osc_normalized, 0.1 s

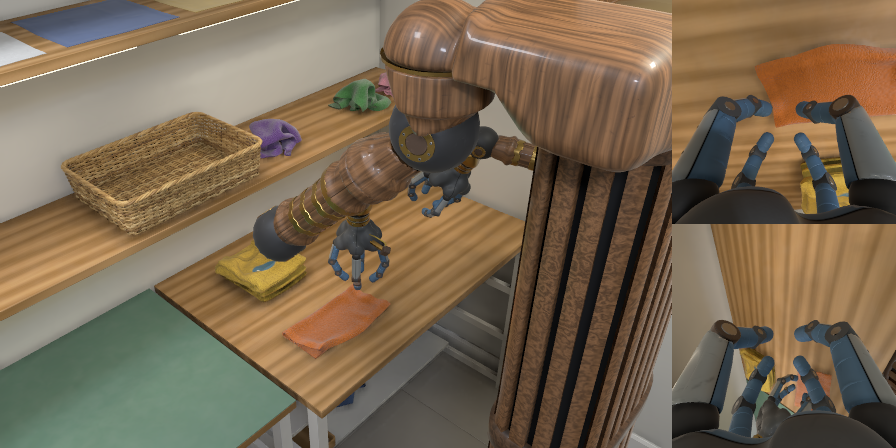R 517 -360 230, 57 0 -82, -58 71 -41, 49, tips 0 -35 179, 34 0 179, 0 34 179, -35 0 179. L 546 -105 91, 0 -1 -100, -60 80 0, 54, tips 0 37 179, 37 0 179, 0 -36 179, -37 0 179. Base. Camera -407 936 1196, 59 -59 -55, -72 -69 -3

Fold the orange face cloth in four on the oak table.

[0.000, 0.000, 0.000, 0.000, 0.000, 0.000, 0.49, 0.000, 0.000, 0.000, 0.000, 0.000, 0.000, 0.000, 0.000, 0.000, 0.000, 0.000, 0.000, 0.016, 0.007, 0.014, 0.001, 0.000, -0.016, 0.45, 0.000, 0.000, 0.000, 0.000, 0.000, 0.000, 0.000, 0.000, 0.000, 0.000, 0.000, 0.000, 0.000, 0.000, 0.000]
